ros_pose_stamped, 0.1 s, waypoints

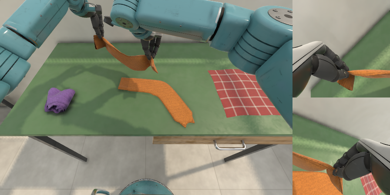R 592 -20 976, 3 -2 -100, 77 -64 3, 0, tips 16 36 125, 22 48 125, 8 48 126. L 741 206 977, 3 0 -100, -100 9 -3, 0, tips 14 -38 125, 22 -48 125, 3 -48 125. Base. Head 0 54. Camera 168 0 1286, 58 0 -81, 0 -100 0
right_pose: {position: {x: 0.5922, y: -0.0195, z: 0.9763}, orientation: {x: 0.906, y: 0.423, z: 0.007, w: 0.015}}
right_gripper: {position: 0.0000}
right_thumb: {thumb_x: 0.0158, thumb_y: 0.0362, thumb_z: 0.1250}
right_index: {index_x: 0.0220, index_y: 0.0483, index_z: 0.1251}
right_middle: {middle_x: 0.0080, middle_y: 0.0482, middle_z: 0.1259}
left_pose: {position: {x: 0.7411, y: 0.2064, z: 0.9772}, orientation: {x: -0.675, y: 0.738, z: -0.011, w: 0.011}}
left_gripper: {position: 0.0000}
left_thumb: {thumb_x: 0.0140, thumb_y: -0.0382, thumb_z: 0.1250}
left_index: {index_x: 0.0215, index_y: -0.0483, index_z: 0.1250}
left_middle: {middle_x: 0.0026, middle_y: -0.0479, middle_z: 0.1253}
base: {forward: 0.0000, left: 0.0000, turn_left: 0.000}
head: {pan: 0.000, tilt: 0.948}

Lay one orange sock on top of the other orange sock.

right_pose: {position: {x: 0.5722, y: -0.0995, z: 0.9763}, orientation: {x: 0.906, y: 0.423, z: 0.010, w: 0.012}}
right_gripper: {position: 0.0001}
right_thumb: {thumb_x: 0.0180, thumb_y: 0.0651, thumb_z: 0.1124}
right_index: {index_x: 0.0186, index_y: 0.0310, index_z: 0.1165}
right_middle: {middle_x: 0.0053, middle_y: 0.0385, middle_z: 0.1205}
left_pose: {position: {x: 0.7211, y: 0.1264, z: 0.9772}, orientation: {x: -0.678, y: 0.735, z: -0.011, w: 0.011}}
left_thumb: {thumb_x: 0.0179, thumb_y: -0.0676, thumb_z: 0.1115}
left_index: {index_x: 0.0185, index_y: -0.0297, index_z: 0.1155}
left_middle: {middle_x: 0.0048, middle_y: -0.0390, middle_z: 0.1200}
base: {forward: 0.0002, left: -0.0001, turn_left: 0.000}
head: {pan: -0.008, tilt: 0.946}
